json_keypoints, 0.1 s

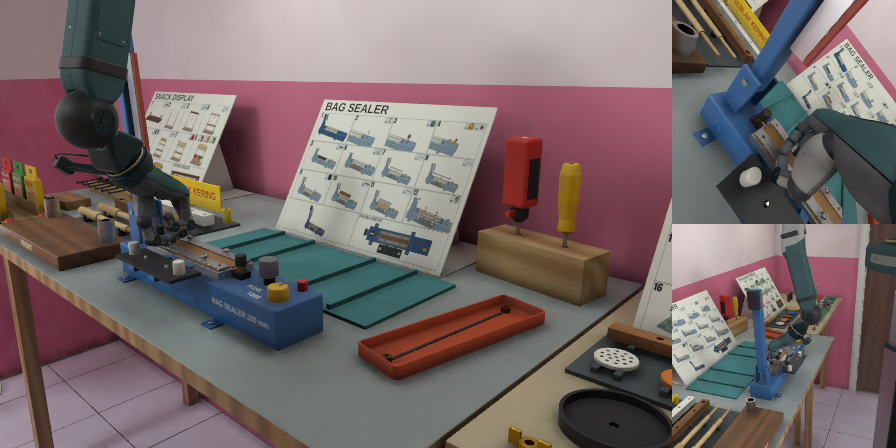R 376 -252 870, -1 -7 -100, 81 -58 3, 0, tips 17 36 106, 19 55 108, 6 44 71. Base. Camera -498 -459 1138, 96 -5 -26, -6 -100 -1
{"arm": {"points": [377.5, -243.5, 989.5, 368.1, -246.0, 869.5, 384.3, -257.6, 870.1], "thumb": [17.3, 36.2, 106.0], "index": [18.6, 55.3, 108.1], "middle": [6.4, 44.3, 70.5]}, "base": [0.0, 0.0, 0.000]}

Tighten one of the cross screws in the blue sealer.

{"arm": {"points": [377.3, -243.3, 988.8, 366.3, -244.8, 868.7, 385.6, -258.6, 869.4], "thumb": [17.9, 33.1, 105.4], "index": [19.6, 59.9, 107.5], "middle": [6.3, 44.3, 70.2]}}
